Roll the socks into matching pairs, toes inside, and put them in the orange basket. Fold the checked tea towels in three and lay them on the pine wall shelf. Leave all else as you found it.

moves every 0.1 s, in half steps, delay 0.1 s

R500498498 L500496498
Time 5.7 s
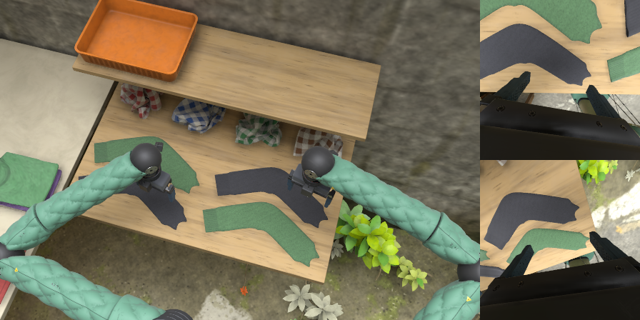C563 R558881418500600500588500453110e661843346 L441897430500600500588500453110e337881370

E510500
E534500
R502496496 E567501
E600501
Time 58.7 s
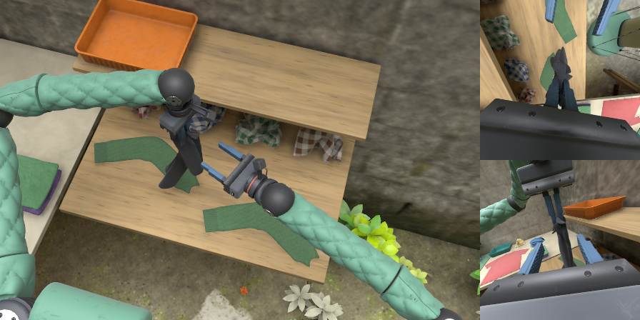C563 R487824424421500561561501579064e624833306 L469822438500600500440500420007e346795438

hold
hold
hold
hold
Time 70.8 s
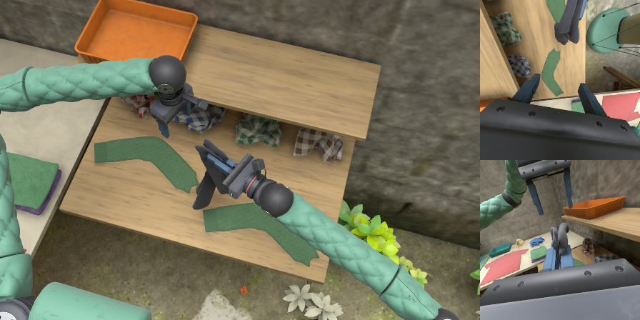C563 R486824423421500561561500579005e624836307 L464813440500600500439500421074e342786435

hold
R493498498485500511500 L496498499
R493498498466498525500
R493496498446500542500e495506512
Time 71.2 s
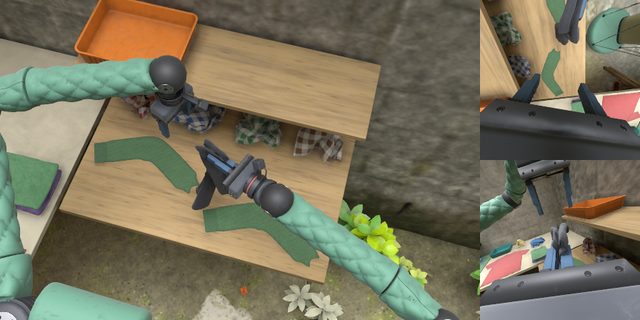C563 R487824424421500561561505579005e624837307 L465813440500600500439500421074e342786435

R493496498431500555500
R493498496424500559500e491540513
R493496498423500561500
R491496497423500561500
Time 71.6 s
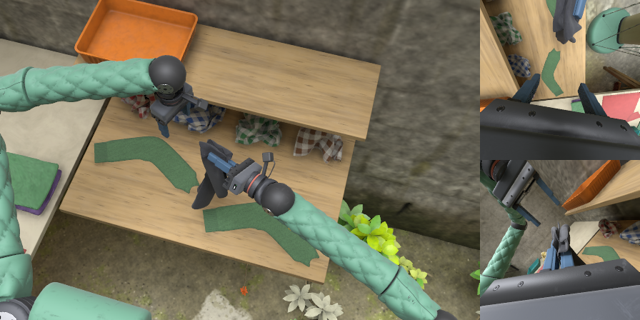C563 R487824424420500561549559564005e623840307 L464813440500600500439500421074e342786435

R493498496423500561500
R493498498423500561500
R495496497422500559500e493520511
R495496497422500559500
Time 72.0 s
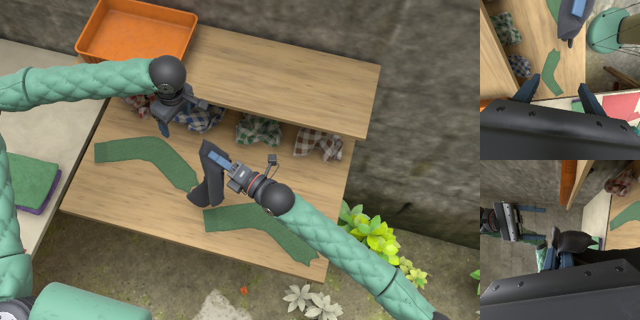C563 R487824424420500561513598518005e622846307 L464813440500600500439500421074e341786435

R495496497421500562500
R493498498423500561500
R493498498421500562500
R493498498422500559500
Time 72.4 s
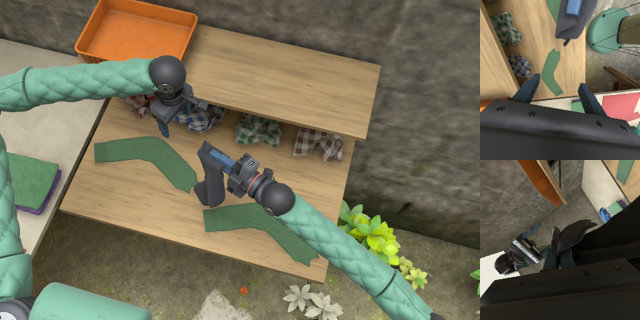C563 R487824424420500561470587462005e621850308 L464813440500600500439500421074e342786435

R495496497423500561500
R495496497423500561500
R495496497423500561500e492520509
R495498497422500559500
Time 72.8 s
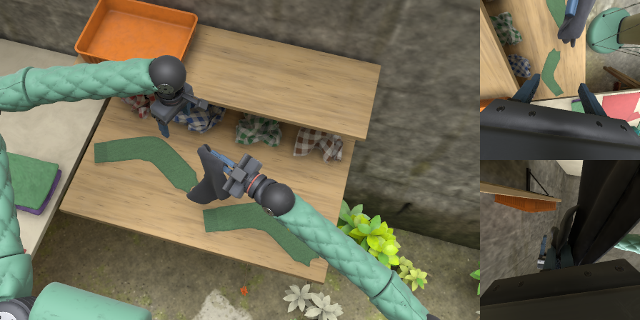C563 R487824424420499561443534425005e620855308 L464813440500600500439500421074e342786435

R495496497422500559500
R495498497422500559500
R496496499423502561500
R496498499424502559500e490524509
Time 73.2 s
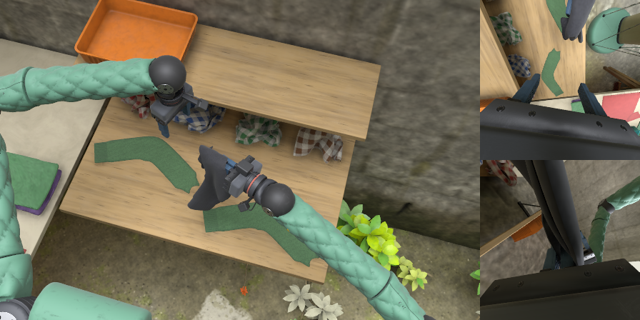C563 R487824423421500561444463426005e619859308 L464813440500600500439500421074e342786435

R495496497421500562500
R495496497423500561500
R496496499423500561500e490526509
R496498499423500561500
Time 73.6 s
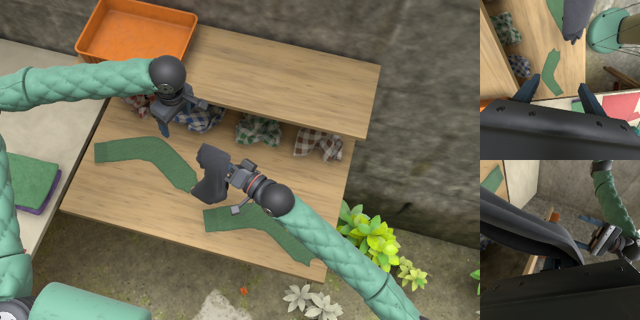C563 R487824424421500561472411463005e618864309 L464813440500600500439500421074e342786435

R495498497423500561500e490522509
R495498497423500561500
R495496497422500559500e488524510
R495496497421498562500
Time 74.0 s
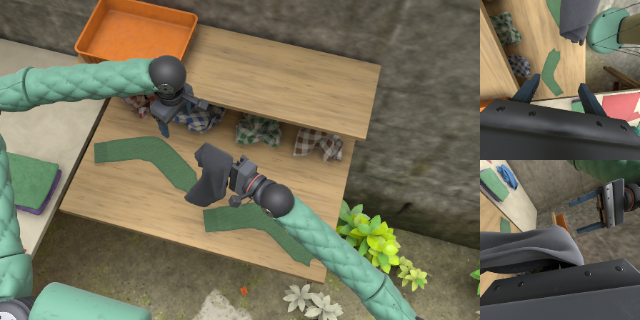C563 R487824424421499562515403518005e616868310 L464813440500600500439500421074e342786435

R495496497424498559500e488522510
R496498499437500548500
R498498499454500535500 L498496499
R498498499475500520500
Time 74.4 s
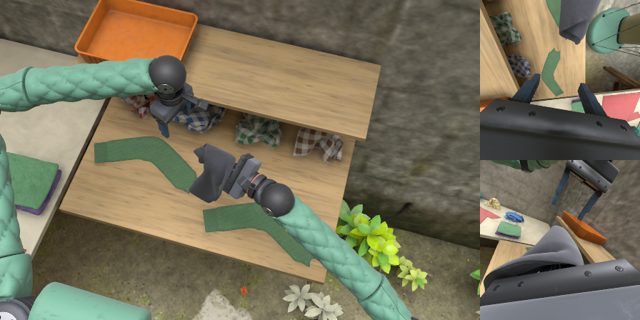C563 R487824424421500561548437562005e614872310 L464813440500600500439500421074e342786435

hold
R495496497
hold
hold
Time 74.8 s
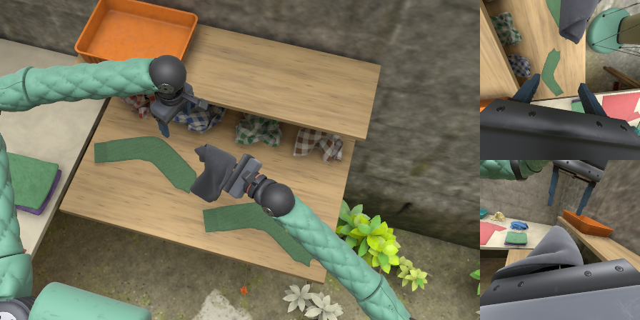C563 R487825424421500561553449568005e614874310 L465813440500600500439500421074e342786435

hold
hold
hold
hold
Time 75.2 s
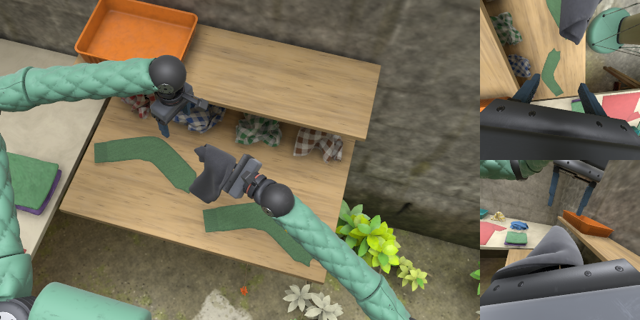C563 R487825424421500561553449568005e614874310 L465813440500600500439500421074e342786435

hold
hold
hold
hold
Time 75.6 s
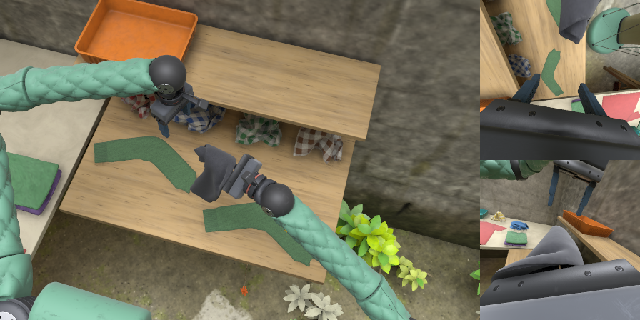C563 R487825424421500561553449568005e614874310 L465813440500600500439500421074e342786435

hold
hold
hold
R495496497
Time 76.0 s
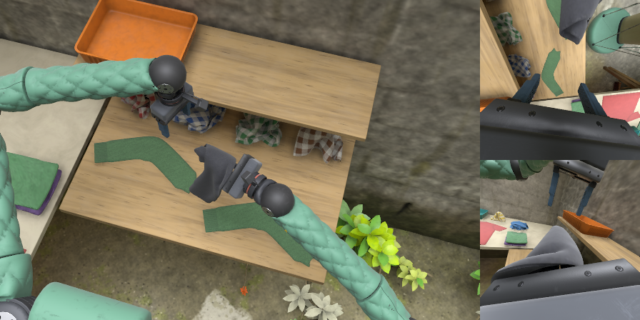C563 R487825424421500561553449568005e614874310 L465813440500600500439500421074e342786435

R493496496498498501500
R490498495499496502500e500498506
R485500492497496503500e500496506
R484500490497494503500e497498509
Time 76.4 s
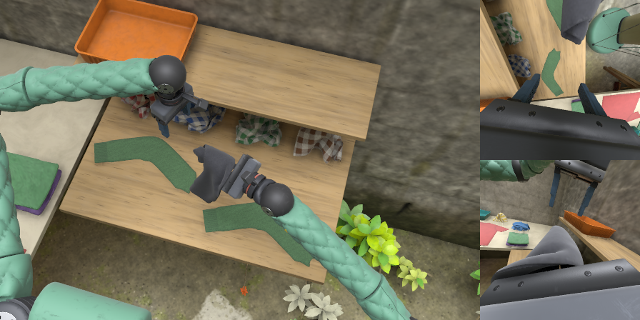C563 R486825423420499560552450569005e614873311 L465813440500600500439500421074e342786435

R481500487495492504500e499500509
R479500487495492506500e499500509
R477498486495490506500e497500511
R476498484494490506500e495500512
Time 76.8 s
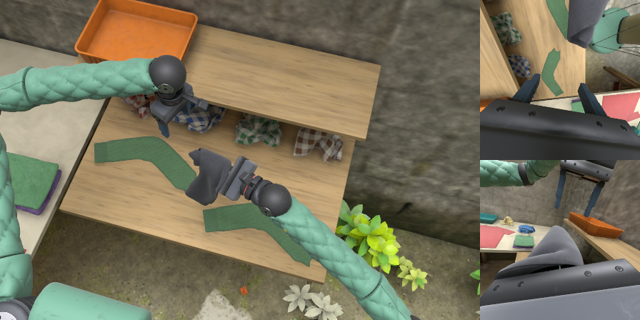C563 R482825421417498556550454573005e614872311 L465813440500600500439500421074e342786435

R476500482492488507500e495504512
R475500478492486509500e495508510
R475500478490486509500e493510512
R474498477490486509500e491510513
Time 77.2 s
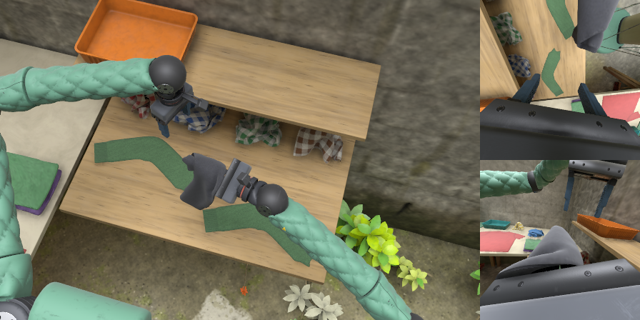C563 R479826418413497549546460579005e614870312 L465813440500600500439500421074e342786435

R472498475488484510500e490512516
R471498473485482511500e490512516
R473496473485482511500e492512515
R474496470483482513500e493508512
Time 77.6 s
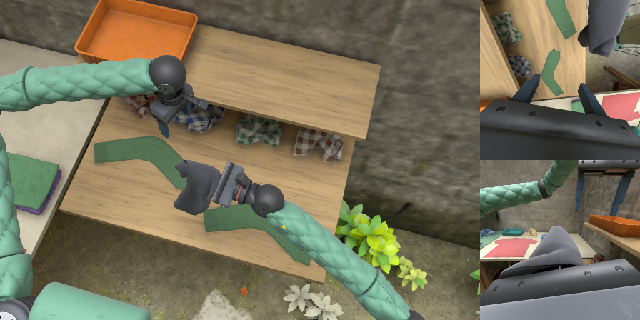C563 R473826412408494538538472588005e614870314 L465813440500600500439500421074e342786435

R476494470479480515500e495504512
R478492469477480513500e496498514
R479490471475480514500e500492513
R481490470473480514500e500486513
